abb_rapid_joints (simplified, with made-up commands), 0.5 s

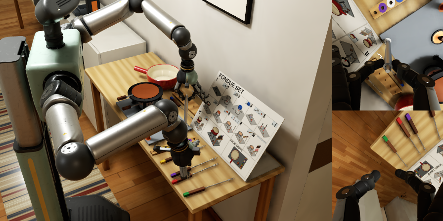R joints 132 83 -120 113 -79 13 52, 483 -424 204, 25 23 -94, 30 90 30, 26, tips 0 -23 145, 23 102 129, 0 21 147, -23 103 129. L joints 114 13 -116 87 -70 24 146, 575 49 174, 0 0 -100, -96 29 0, 10, tips 0 15 144, 23 -89 140, 0 -13 146, -23 -84 143. Torso joints 723. Base. Camera 265 -1345 1135, 12 80 -59, 99 -16 -1
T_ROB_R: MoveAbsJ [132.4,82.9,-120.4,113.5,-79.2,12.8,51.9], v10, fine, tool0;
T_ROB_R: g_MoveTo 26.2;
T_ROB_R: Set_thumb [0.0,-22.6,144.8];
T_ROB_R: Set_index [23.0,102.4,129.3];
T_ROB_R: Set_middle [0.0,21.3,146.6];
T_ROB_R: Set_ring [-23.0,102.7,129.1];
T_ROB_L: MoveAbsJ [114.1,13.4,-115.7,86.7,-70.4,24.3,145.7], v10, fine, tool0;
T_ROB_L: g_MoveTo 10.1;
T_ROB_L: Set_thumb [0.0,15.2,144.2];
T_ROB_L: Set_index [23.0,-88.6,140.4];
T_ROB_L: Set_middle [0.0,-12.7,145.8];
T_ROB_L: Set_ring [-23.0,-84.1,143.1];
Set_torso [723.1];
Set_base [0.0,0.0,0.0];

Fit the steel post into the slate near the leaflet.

T_ROB_R: g_MoveTo 26.1;
T_ROB_R: Set_thumb [0.0,-22.7,144.8];
T_ROB_R: Set_index [23.0,102.0,130.3];
T_ROB_R: Set_middle [0.0,21.7,146.6];
T_ROB_R: Set_ring [-23.0,102.8,129.3];
T_ROB_L: MoveAbsJ [112.9,13.7,-115.9,87.4,-69.5,22.3,146.3], v30, fine, tool0;
T_ROB_L: g_MoveTo 0.0;
T_ROB_L: Set_thumb [0.0,1.9,138.5];
T_ROB_L: Set_index [23.0,-88.7,140.4];
T_ROB_L: Set_middle [0.0,6.0,136.8];
T_ROB_L: Set_ring [-23.0,-88.6,140.0];
Set_base [-0.1,-0.1,0.0];
